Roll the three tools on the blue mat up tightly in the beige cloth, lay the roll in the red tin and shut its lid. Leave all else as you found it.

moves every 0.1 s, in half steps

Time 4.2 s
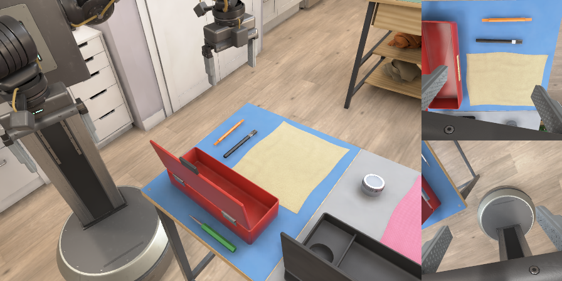C542 R418594352500600500417500445110e359492352 L502595412500600500583500555110e489504470

hold
B505500495
B518500481
B534499465
R502506486 L503504484 B545498454
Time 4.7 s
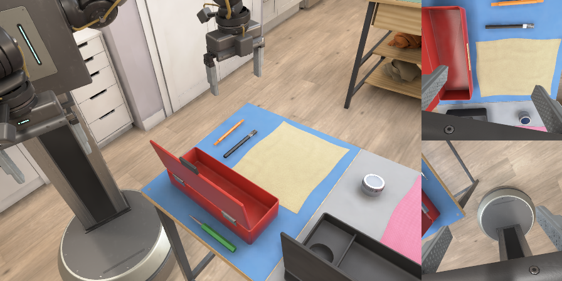C542 R416594341500600499413500451110e358492345 L505595394500600499587500549110e495504456

B547498453
B541498459
B527499474
hold
R496492523 L495494525
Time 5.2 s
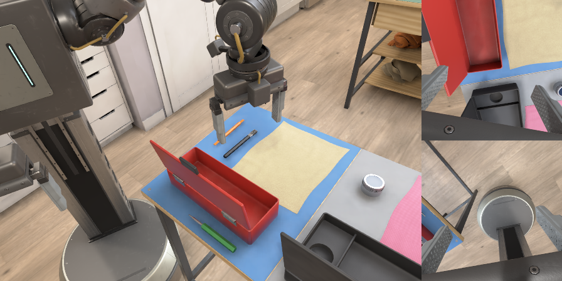C542 R413595317500600501408500460110e355491329 L507596361500600501592500540110e504504422

hold
L497496513
hold
hold
hold
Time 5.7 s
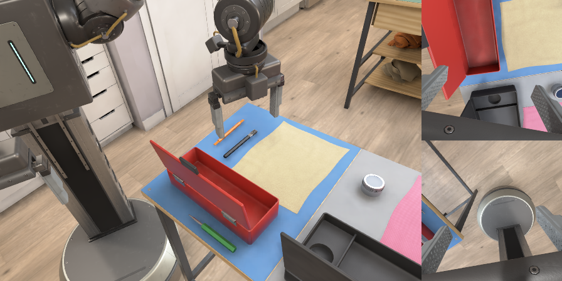C542 R413595318500600501408500460110e355492329 L507596362500600500592500540110e504504423

hold
hold
R498496506
hold
L500508500500504500460
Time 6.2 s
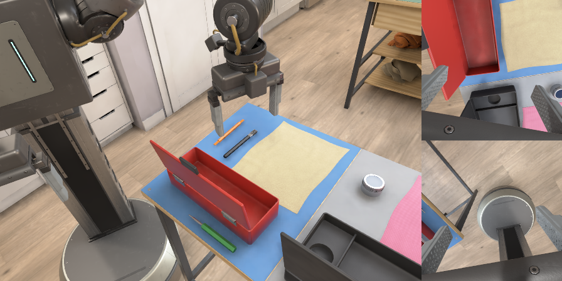C542 R413594320500600500408500460110e355492329 L507595364500600500592500540110e504504423

L500524521500514500460
L500544547500528500460
L498564567500540500460
L498580577500548500460
L498586580500552500470
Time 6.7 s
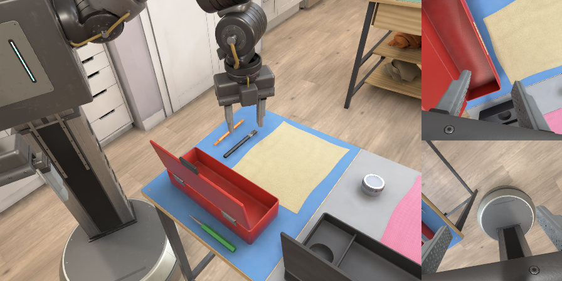C542 R413594320500600500408500460110e355492329 L506610377500600500599500511047e509512432

L498588580500554500500
L498586582500554500500
L497586584501552498500
L498584582501552498500
L499584581500552500500
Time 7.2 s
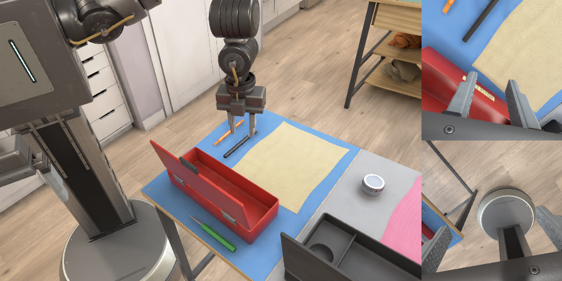C542 R413594320500600500408500460110e355492329 L506631398500600500594500466039e515531449

L498584580502552501500e501572569
L496584578500552500500e492534546
L497574574501546498500
L497564566501540498500
L498544546501528498500
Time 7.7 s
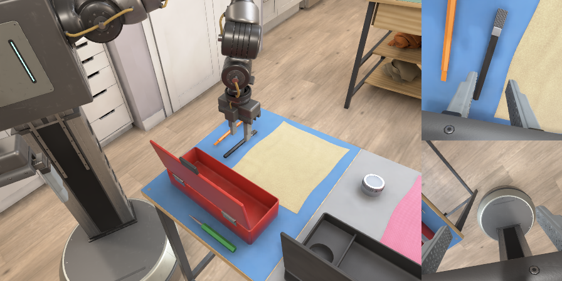C542 R413594320500600500408500460110e355492329 L505650415500600500574500433039e514540460

L501526527500516500500
L501510511
L499502504500502500500
hold
hold
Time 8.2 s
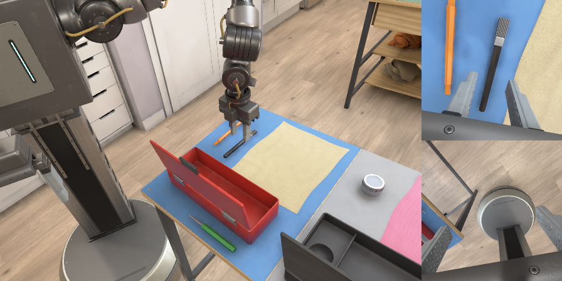C542 R413594320500600500408500460110e355492329 L505652417500600500571500429039e514540461

hold
L500502500
L500508500
L499512502
L499512502
L499512502
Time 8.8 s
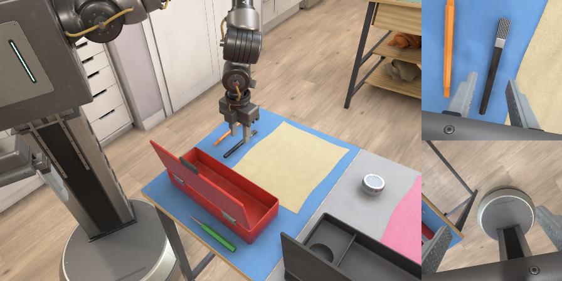C542 R413594320500600500408500460110e355492329 L505654418500600500571500429039e514542461

L500512500
L500512500
L500512500
L500512500
L500512500
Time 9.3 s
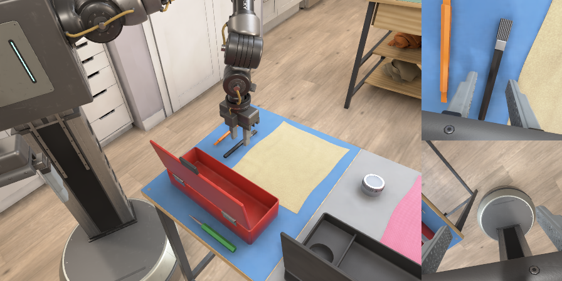C542 R413594320500600500408500460110e355492329 L505657418500600500571500429039e514545461

L500512500
L500512500
L500512500
L499512502
L499512502
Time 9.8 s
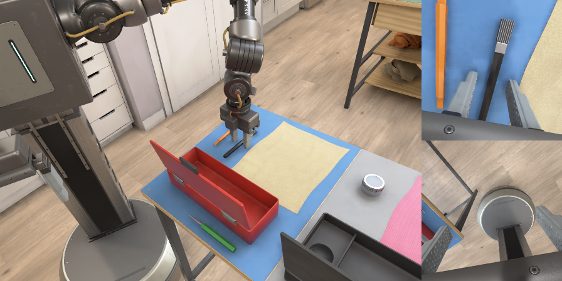C542 R413594320500600500408500460110e355492329 L505660418500600500571500429039e515549462

L500512500
L500500500
hold
hold
hold
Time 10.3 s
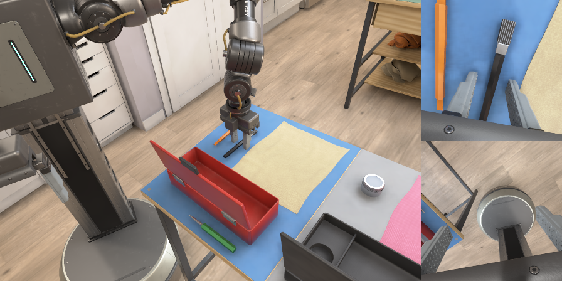C542 R413595320500600500408500460110e355492329 L505661418500600500571500429038e515549462

hold
hold
L500500500500500500461
hold
hold
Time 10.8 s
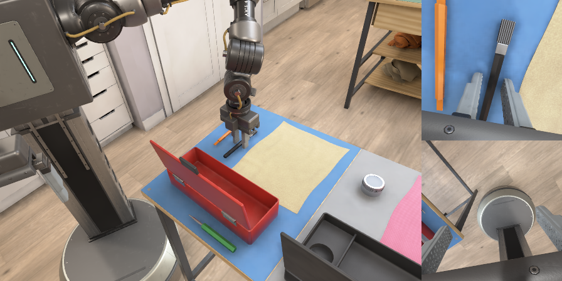C542 R413594320500600500408500460110e355492329 L505661418500600500571500429019e515549462

L498500499
hold
hold
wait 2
L501486498500502500500
L505472497500506500500
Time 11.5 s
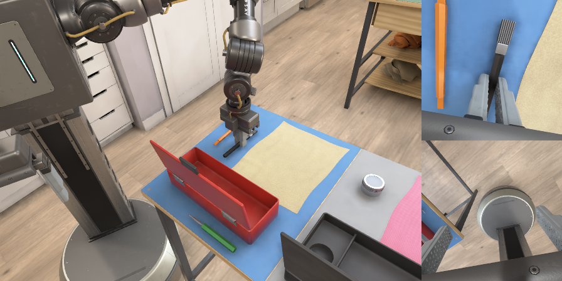C542 R413594320500600500408500460110e355492329 L505659417500600500570500429010e515548462

L519466493500522500500
L533470486500540500500
L549478479500558500500
L560488475500572500500
L566494472500580500500
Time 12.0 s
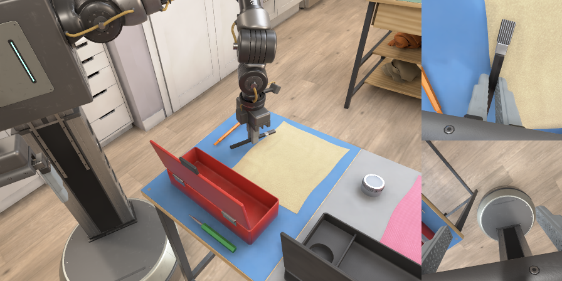C542 R413594320500600500408500460110e355492329 L514654414500600500539500408010e514545461

L569496472500582500500
L569496472501582498500
L569494472501582498500
L567496473500582500500e498602496
L565498473500582500500e501576477
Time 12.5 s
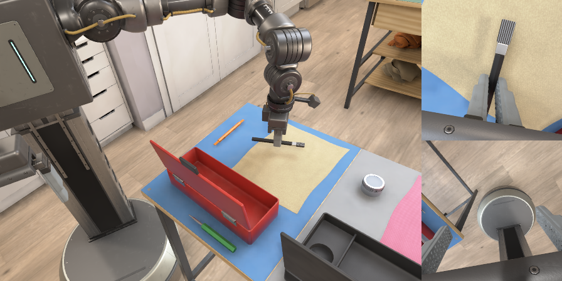C542 R413594320500600500408500460110e355492329 L533653407499600500464500407010e515564461

L560498472500576497500e508546460
L550504475501564498500e507530461
L536516483501544498500e506516468
L519526493500524500500e503510481
L507534498e500504494
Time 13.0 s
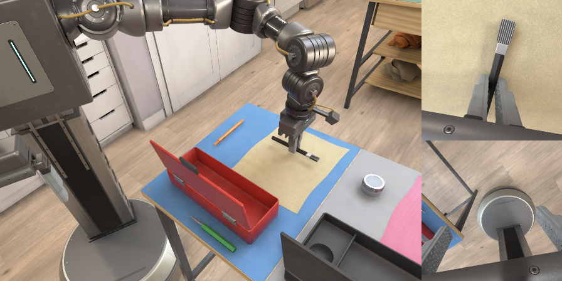C542 R413594319500600500408500460110e355492329 L542655402499600501431500428010e516572453

L503530500498502499500e501502496
L500522500
L500512500500500500510
L497504500500500500506
hold
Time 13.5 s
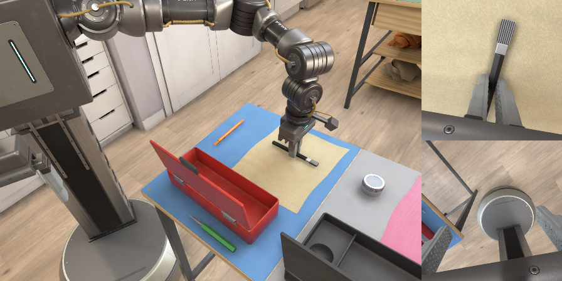C542 R413594320500600500408500460110e355492329 L543660402500600500430500429017e516573452

hold
L500500500
hold
L500500500
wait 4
L499482502500498500500
L493466505500494500521
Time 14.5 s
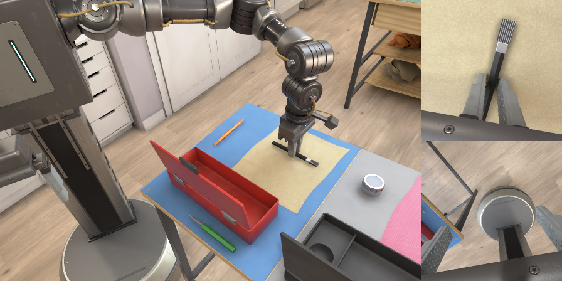C542 R413595320500600500408500460110e355492329 L543658403500600500431500428016e516572453

L477458515500478500500
L458464525500460500500
L439474540500440500500
L424484549500428500500
L418488553500418500500
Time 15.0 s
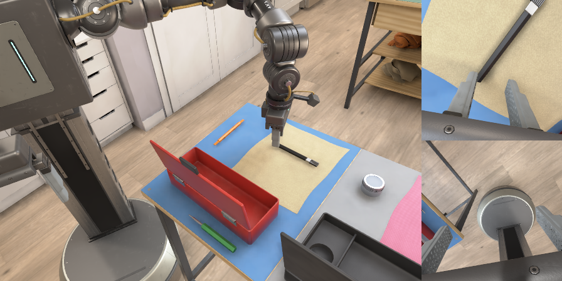C542 R413594320500600500408500460110e355492329 L532652410501600500462500408037e515558462

L415490554500416500500
L414492555499414502500
L414492555499414502500
L416490555499416502500
L418492553502418501500e482456524
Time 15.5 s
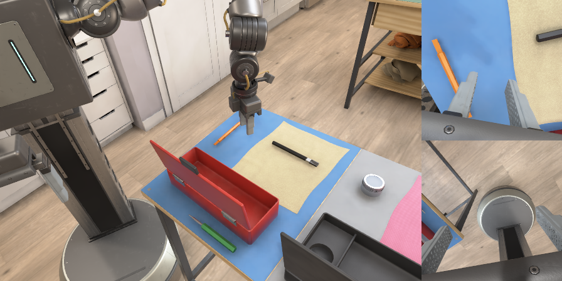C542 R413594320500600500408500460110e355492329 L508649424501600500539500408037e510540469

L422492552502422501500e482464524
L431494544500430500500
L453494531499452502500
L472496518499472502500
L489498507500488500500
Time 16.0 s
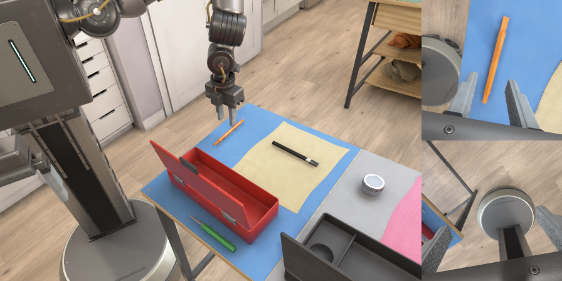C542 R413594320500600500408500460110e355492329 L496648432500600500575500433037e507533473

hold
hold
L500500500
hold
L500508500
L501522498
